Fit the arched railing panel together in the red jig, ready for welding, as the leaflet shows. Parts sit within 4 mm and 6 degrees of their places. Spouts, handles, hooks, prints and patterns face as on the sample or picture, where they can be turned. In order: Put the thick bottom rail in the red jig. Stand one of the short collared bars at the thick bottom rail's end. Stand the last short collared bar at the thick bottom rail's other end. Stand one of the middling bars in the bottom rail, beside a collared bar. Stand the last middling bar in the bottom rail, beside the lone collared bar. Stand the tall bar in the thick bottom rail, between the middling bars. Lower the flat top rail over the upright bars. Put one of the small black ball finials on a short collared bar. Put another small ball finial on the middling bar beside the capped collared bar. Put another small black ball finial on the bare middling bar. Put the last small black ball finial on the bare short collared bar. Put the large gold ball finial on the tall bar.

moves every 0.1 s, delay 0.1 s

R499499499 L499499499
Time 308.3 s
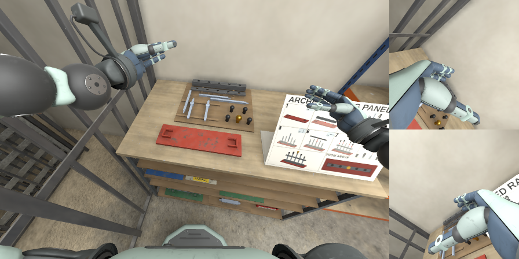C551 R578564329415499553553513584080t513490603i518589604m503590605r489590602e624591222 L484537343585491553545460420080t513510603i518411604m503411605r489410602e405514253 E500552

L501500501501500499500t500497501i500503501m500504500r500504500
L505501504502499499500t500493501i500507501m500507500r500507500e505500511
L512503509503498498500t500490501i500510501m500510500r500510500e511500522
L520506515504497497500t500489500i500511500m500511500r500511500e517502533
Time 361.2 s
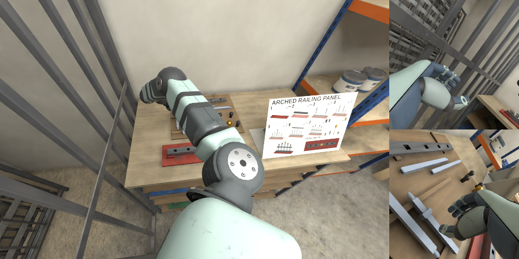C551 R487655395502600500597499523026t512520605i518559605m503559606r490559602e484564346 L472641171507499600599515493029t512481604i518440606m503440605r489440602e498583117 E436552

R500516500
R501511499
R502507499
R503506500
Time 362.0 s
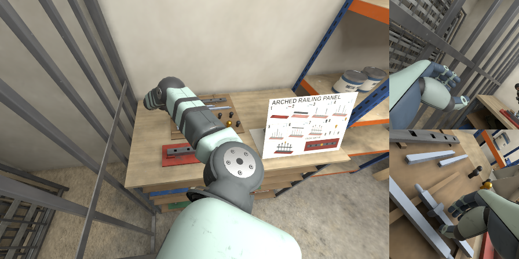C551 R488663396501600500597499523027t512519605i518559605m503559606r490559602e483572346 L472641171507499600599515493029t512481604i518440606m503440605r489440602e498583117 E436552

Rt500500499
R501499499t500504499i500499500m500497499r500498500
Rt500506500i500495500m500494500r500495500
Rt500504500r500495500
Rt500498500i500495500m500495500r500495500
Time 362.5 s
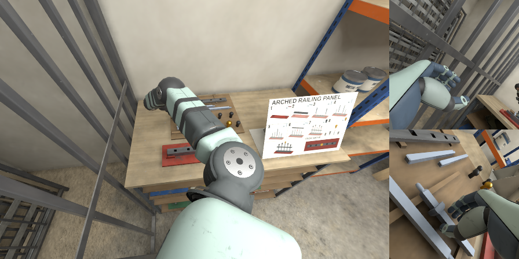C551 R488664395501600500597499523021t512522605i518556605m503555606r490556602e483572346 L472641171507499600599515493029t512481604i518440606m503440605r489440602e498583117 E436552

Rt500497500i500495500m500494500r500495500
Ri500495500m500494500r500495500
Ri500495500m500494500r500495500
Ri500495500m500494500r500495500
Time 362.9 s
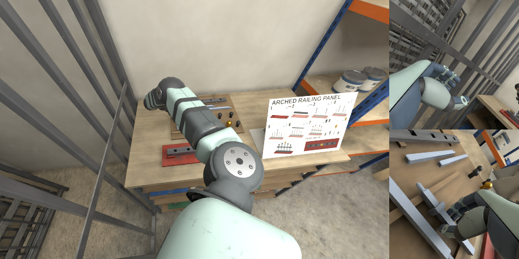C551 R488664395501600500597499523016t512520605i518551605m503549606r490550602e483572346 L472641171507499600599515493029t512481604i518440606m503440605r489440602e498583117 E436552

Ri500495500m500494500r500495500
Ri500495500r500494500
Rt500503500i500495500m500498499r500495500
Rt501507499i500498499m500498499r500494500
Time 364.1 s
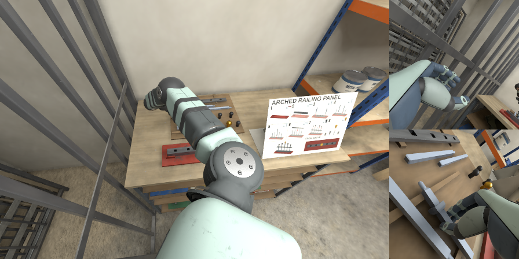C551 R488664395501600500597499523007t514524605i518544606m504542606r489540602e483572346 L472641171507499600599515493029t512481604i518440606m503440605r489440602e498583117 E436552

hold
R501496500
R501493499
R500488499t499515495r501498499
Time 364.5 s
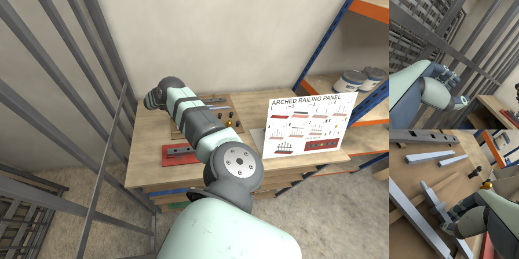C551 R488663396501600500597499523007t514524605i517545605m503542606r489539602e483572346 L472641171507499600599515493029t512481604i518440606m503440605r489440602e498583117 E436552

R498483499501499502500
R495480499500498505500
R491479499500497507500
R486481499500495510500
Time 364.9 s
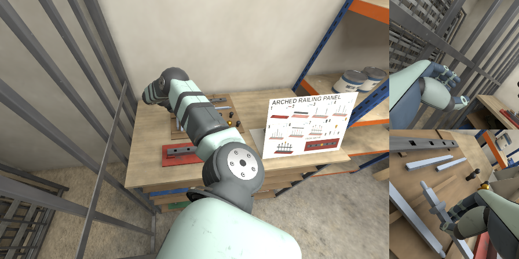C551 R486656395496600500597503525007t514524604i517545605m503542606r490539602e486565347 L472641171507499600599515493029t512481604i518440606m503440605r489440602e498583117 E436552

R482483498499493513500t498515496r500499499
R478483498500492515500
R477484499501493516500
R476485499501493517500
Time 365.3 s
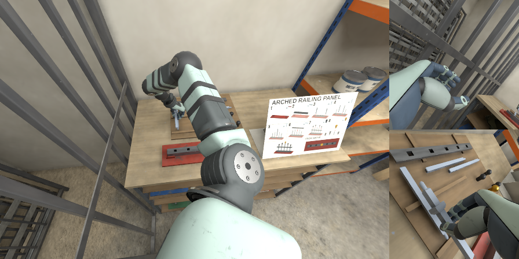C551 R476649395476597498591523535007t513523605i517544605m503542606r490540602e495555349 L472641171507499600599515493029t512481604i518440606m503440605r489440602e498583117 E436552

R475485499501493517500
R475485499502493517500
R475485499503493517500
R475485499504493516500
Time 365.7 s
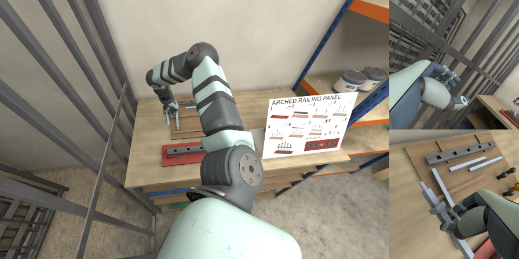C551 R464643395452588497578544545007t513524605i517544605m503542606r489540602e506550351 L472641171507499600599515493029t512481604i518440606m503440605r489440602e498583117 E436552

R476486499505494516500
R477488498506494516500
R479489497507494515500
R481489496508494515500t498515495
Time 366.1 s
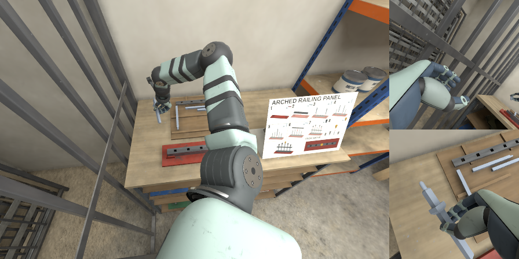C551 R452638394433574498561557556007t513524605i517544605m503542606r489540602e516550352 L472641171507499600599515493029t512481604i518440606m503440605r489440602e498583117 E436552

R483490494509495515500
R487492492510495514500
R491493491511495513500
R495495489511494513500
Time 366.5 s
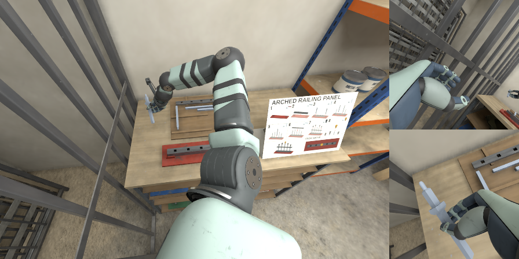C551 R445634392418558501543559569007t512524604i517544605m503542606r489540602e525554353 L472641171507499600599515493029t512481604i518440606m503440605r489440602e498583117 E436552

R499496487512494512500
R504497487512496511500
R507498487511496510500
R506500483511495509500e544574483
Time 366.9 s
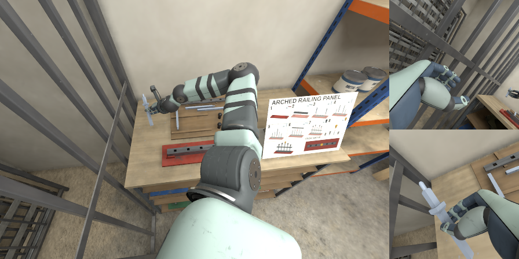C551 R444632386409542503527551581007t512524604i517544605m503542606r489540602e538564352 L472641171507499600599515493029t512481604i518440606m503440605r489440602e498583117 E436552

R507502479511495509500e540574474
R514502480513495508500e536556469
R518502478514494509500
R521503475515494509500
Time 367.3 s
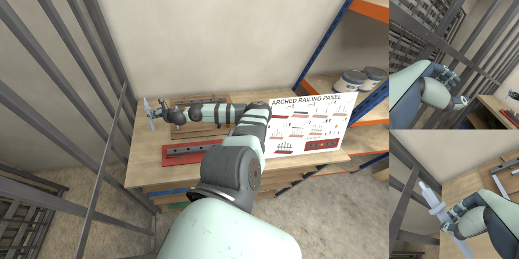C551 R448632378404529502514539591007t512524604i517544605m503542606r489540602e556593342 L472641171507499600599515493029t512481604i518440606m503440605r489440602e498583116 E436552

R523503473515494509500
R525504472515494509500
R527504471515494509500e524517461
R528504469515494509500e523512461
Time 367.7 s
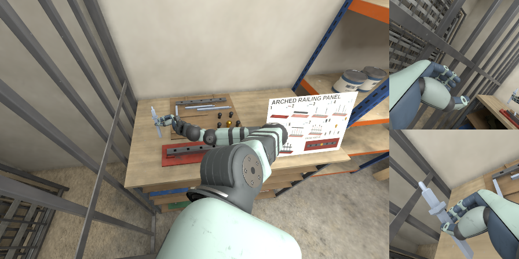C551 R458633366401515498501519598007t512523604i517544605m503542606r489540602e568604327 L472641171507499600599515493029t512481604i518440606m503440605r489440602e498583117 E436552

R530505468515494509500e520502469
R530505469514493508500e515494480
R526505472512494507500e511491489
R521504477510495506500e506493495
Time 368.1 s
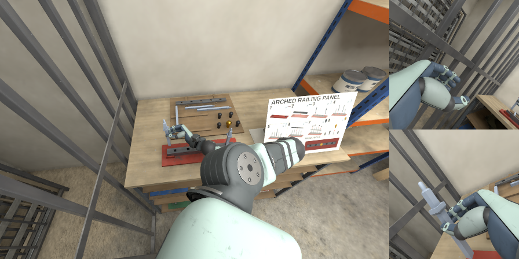C551 R472635352400504491491497600007t512523604i517544605m503542606r489540602e577605314 L472641171507499600599515493029t512481604i518440606m503440605r489440602e498583117 E436552

R514502484507496504500e504496496
R508501491504498502500
R503501496501499501500
hold
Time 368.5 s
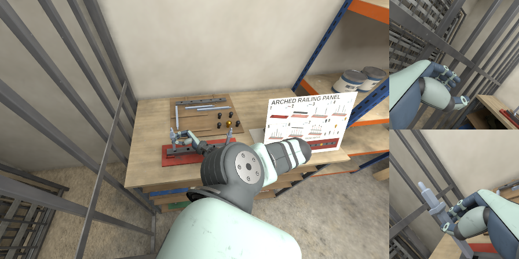C551 R478636346401500487488487598007t512523604i517544605m503542606r489540602e579603311 L472641171507499600599515493029t512481604i518440606m503440605r489440602e498584117 E436552

hold
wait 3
R497500501
hold
hold
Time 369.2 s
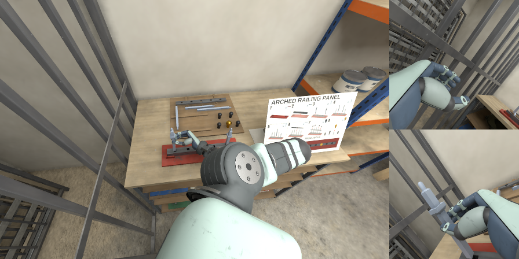C551 R477636346401499487487487598007t512523604i517544605m503542606r489540602e579604311 L472641171507499600599515493029t512481604i518440606m503440605r489440602e498584117 E436552

Ri500493497r500499500
hold
hold
R499501501501500500500
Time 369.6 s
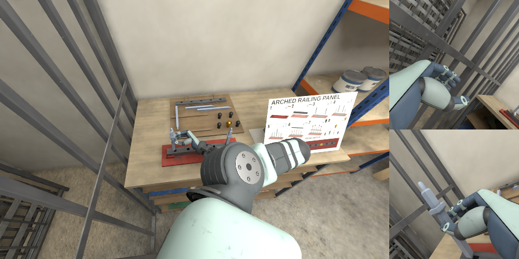C551 R477636346401499487487487598007t512523604i517544605m503542606r489541603e579604311 L472641171507499600599515493029t512481604i518440606m503440605r489440602e498584117 E436552

R499502501r501497499
R500503500501500499500
R500504500502500499500e497501505
R499504500e496501507
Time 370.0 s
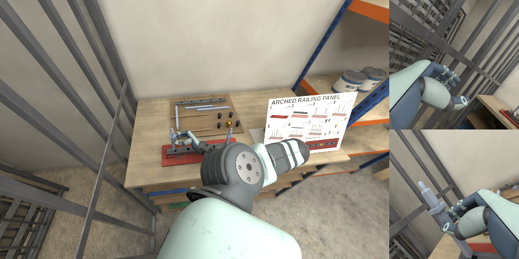C551 R477637346401500487487486598007t512523604i517544605m503542606r489541603e579604311 L472641171507499600599515493029t512481604i518440606m503440605r489440602e498584117 E436552

R499504500501500500500e496502505
R499505500e497502503
R499505500
R499506500
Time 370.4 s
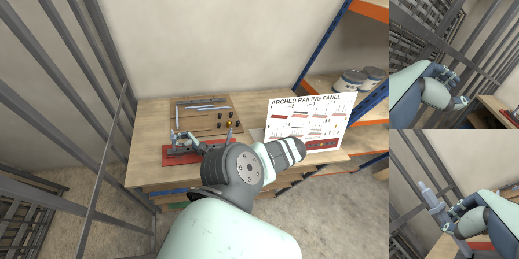C551 R477639346401500487487484598007t512523604i517544605m503542606r489540603e577605313 L472641171507499600599515493029t512481604i518440606m503440605r489440602e498583117 E436552

R499500500500500500500
R500499501
hold
hold
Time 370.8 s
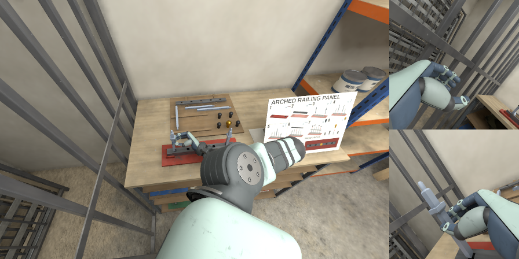C551 R477639346401500487487483598007t512523604i517544605m503542606r489540603e577605314 L472641171507499600599515493029t512481604i518440606m503440605r489440602e498584117 E436552

hold
hold
R499499500499500499500
R499498500
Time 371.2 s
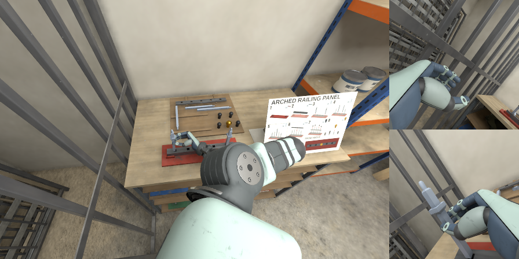C551 R477639346401500487487483598007t512523604i517544605m503542606r489540603e577605314 L472641171507499600599515493029t512481604i518440606m503440605r489440602e498583117 E436552

R499497500500501498500
R499496500500501497500
R498496500500501497500
R498497500500501498500
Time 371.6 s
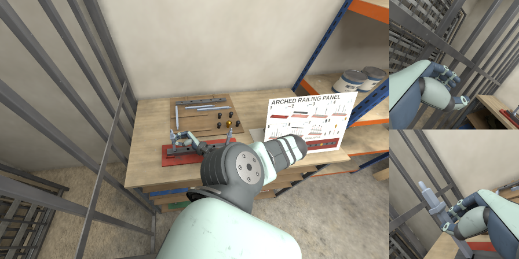C551 R477638346401503488488485598007t512523604i517544605m503542606r489540603e578603314 L472641171507499600599515493029t512481604i518440606m503440605r489440602e498583117 E436552

R499499500
R499499500500500499500
hold
hold
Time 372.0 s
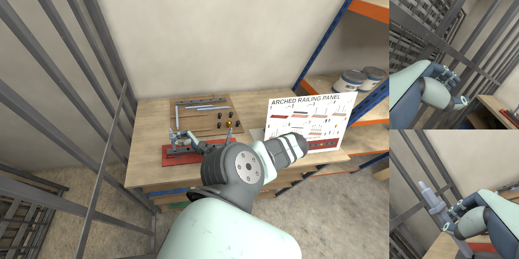C551 R477638346401506489488485598007t512523604i517544605m503542606r489540603e578602315 L472641171507499600599515493029t512481604i518440606m503440605r489440602e498583117 E436552

hold
R500501500
R500502500499500501500
R499502500r501497498
R499503500
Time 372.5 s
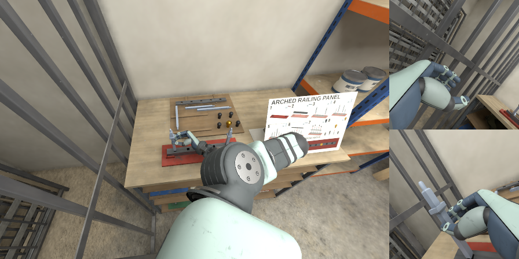C551 R477638346401505489488486598007t512523604i517544605m503542606r489540603e578602315 L472641171507499600599515493029t512481604i518440606m503440605r489440602e498583117 E436552

R500505500
R500505500
R499504500
R499504500
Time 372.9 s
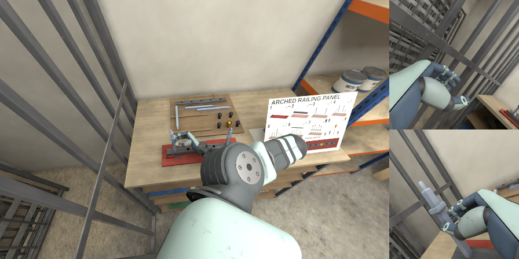C551 R477640346401505489488486598007t512523604i517544605m503542606r490540602e578604314 L472641171507499600599515493029t512481604i518440606m503440605r489440602e498583117 E436552

R499505500
R499505500
R500505500
R500505500
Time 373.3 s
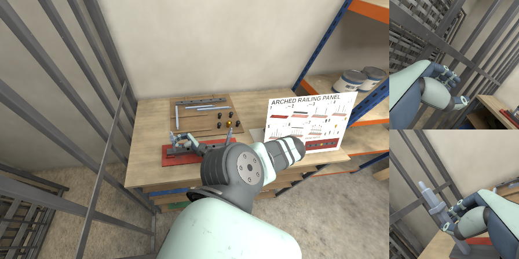C551 R477642346401505489488486598007t512523604i517544605m503542606r490540602e577605314 L472641171507499600599515493029t512481604i518440606m503440605r489440602e498583117 E436552

R499505500
R499504500
R499504500
R499505500
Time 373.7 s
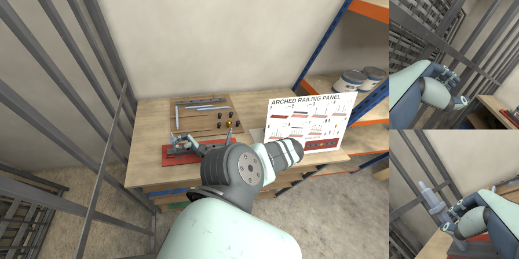C551 R477644346401505489488486598007t512523604i517544605m503542606r490540602e577607313 L472641171507499600599515493029t512481604i518440606m503440605r489440602e498583117 E436552

R500505500
R500504500
R499503500
R499503500
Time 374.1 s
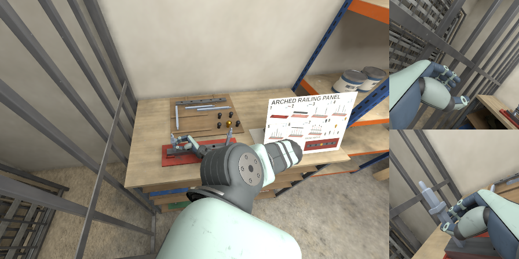C551 R477646346401505489488486598007t512523604i517544605m503542606r490540602e576608312 L472641171507499600599515493029t512481604i518440606m503440605r489440602e498583117 E436552

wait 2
Rt499512497i500495498m500495497r500499499
R500502501t500504499i500498499m500498499
Rt500499500i500501500m500501500r500501500
hold
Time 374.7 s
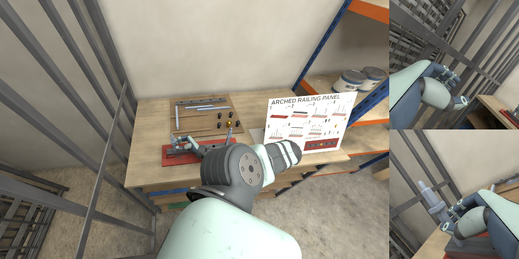C551 R477647346401504489488486598008t513523604i517545605m503542606r490540602e576609313 L472641171507499600599515493029t512481604i518440606m503440605r489440602e498584117 E436552

R499501500t499499500i500501500m500501500r500501500
Ri500501500m500501500r500501500
Rt499497500i500503500m500503500r500503500
R500500501t499494500i500509500m500508500r500507500
R502499501t500493500i500512500m500515500r500515500
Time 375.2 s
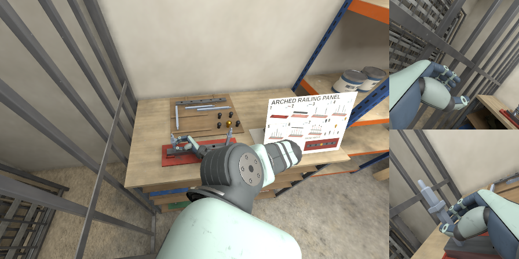C551 R477647346401505489488486598013t513520605i517547605m503545606r490543602e576609312 L472641171507499600599515493029t512481604i518440606m503440605r489440602e498583117 E436552

R505499501i500511500m500513499
R509498502t500499500
R511497504t500501500m500504500r500506500
R508496509498501499500t500503500r500504500
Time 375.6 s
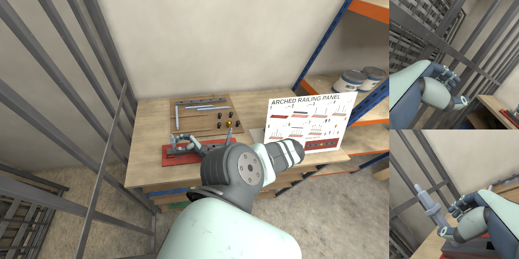C551 R480646347401505489488486598031t512515605i517559605m503559605r490557602e577607312 L472641171507499600599515493029t512481604i518440606m503440605r489440602e498583117 E436552

R501495516496502497500t500505500m501500500r500502500
R490494524494503495500i500499500m500499500
R480494530492505494500
R473494534491506492500t500501500e488492524
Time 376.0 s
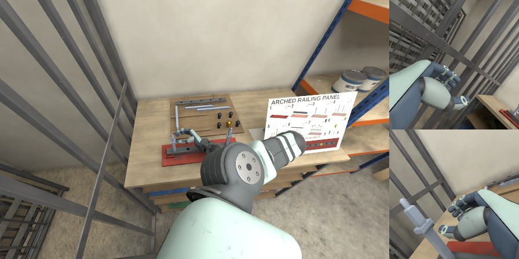C551 R479644355401510492491494599027t512519605i517559605m503559605r490560602e577602317 L472641171507499600599515493029t512481604i518440606m503440605r489440602e497583117 E436552

R469493537490506491500e485490527
R469491537489507491500
R469491537489507490500
R470492536488506489500
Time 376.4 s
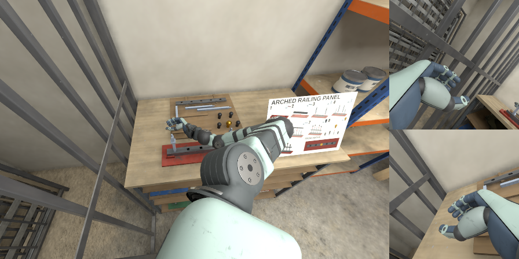C551 R466642371402522499501510599026t512520605i517559605m503559605r490559602e570598329 L472641171507499600599515493029t512481604i518440606m503440605r489440602e498583117 E436552

R471492535488506489500
R473492533488507488500
R475492531488507488500
R478493528488507488500
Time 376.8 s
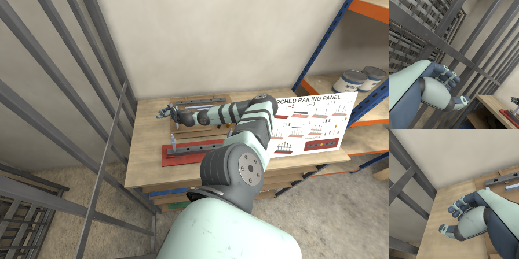C551 R455639387408539502513527595026t512520605i517559605m503559605r490559602e558586343 L472641171507499600599515493029t512481604i518440606m503440605r489440602e498584117 E436552

R480493525488507487500
R483494523488506487500
R486495521488506487500
R489496517489507486500
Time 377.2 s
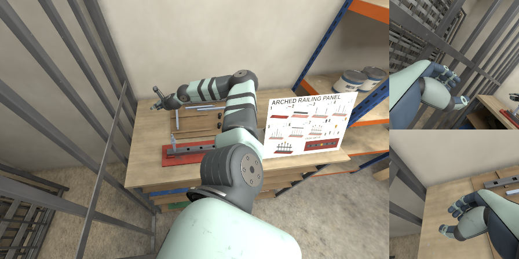C551 R447637399417556502528539588026t512520605i517559605m503559605r490559602e539570353 L472641171507499600599515493029t512481604i518440606m503440605r489440602e498583117 E436552

R492497514490507486500
R496497512490507486500
R499498511491507485500
R502500509492507485500
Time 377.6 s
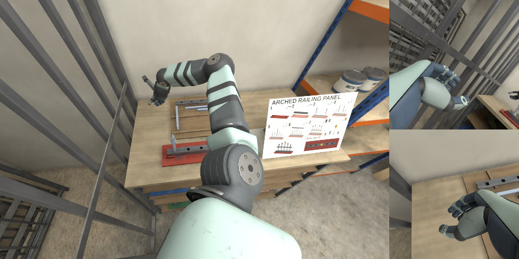C551 R445636406431572500546544577026t512520605i517559605m503559605r490559602e519558354 L472641171507499600599515493029t512481604i518440606m503440605r489440602e498583117 E436552

R504501506492507485500
R508502504493507485500
R511503503494508486500
R514505502495509486500
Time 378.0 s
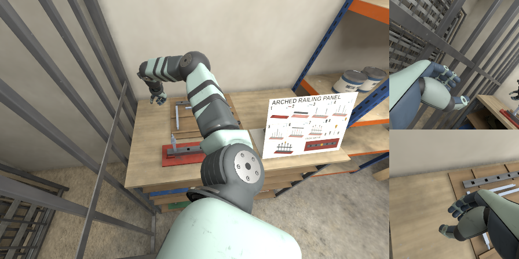C551 R448637409449586498564540566026t512520605i517559605m503559605r490559602e501556351 L472641171507499600599515493029t512481604i518440606m503440605r489440602e498583117 E436552

R516506501495509485500
R519507500496510485500
R521508499497511485500
R523510499498511486500
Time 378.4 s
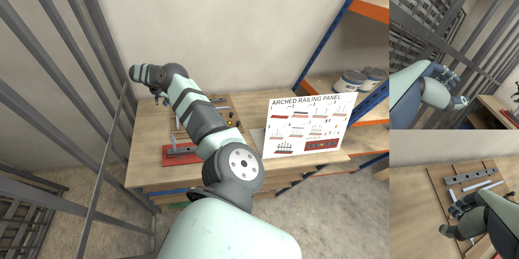C551 R457640410469595498581527552026t512520605i517559605m503559605r490559602e486561346 L472641171507499600599515493029t512481604i518440606m503440605r489440602e498583117 E436552

R524511498498511487500
R525511498499512487500
R524511498500512488500
R522510498500511489500
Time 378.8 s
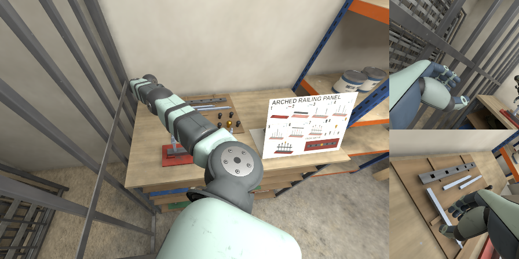C551 R468645409489599500593510536026t512520605i517559605m503559605r490559602e475577340 L472641171507499600599515493029t512481604i518440606m503440605r489440602e498583117 E436552

R520509499500510491500
R516507499500507493500
R511504499500505496500
R505501499500502498500
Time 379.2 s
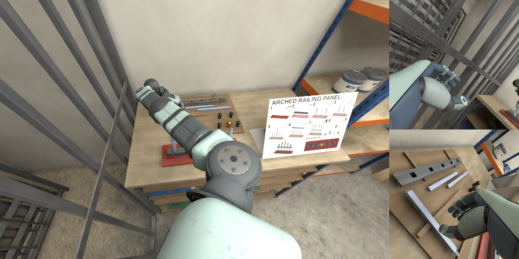C551 R475649409502600500597498523026t512520605i517559605m503559605r490559602e475586339 L472641171507499600599515493029t512481604i518440606m503440605r489440602e498583117 E436552

hold
R501499499500500500500
hold
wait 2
R502499500
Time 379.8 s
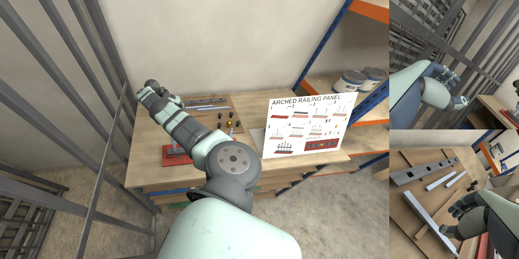C551 R476649409503600500598497522026t512520605i517559605m503559605r490559602e475587339 L472641171507499600599515493029t512481604i518440606m503440605r489440602e498583117 E436552

R503498499
hold
hold
hold
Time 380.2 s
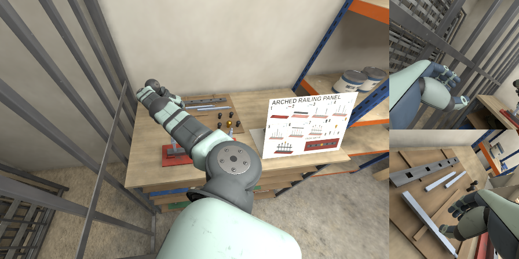C551 R477649409503600500598497522026t512520605i517559605m503559605r490559602e475586339 L472641171507499600599515493029t512481604i518440606m503440605r489440602e498583117 E436552

R501504500
R501508500
R501513500
R500518499
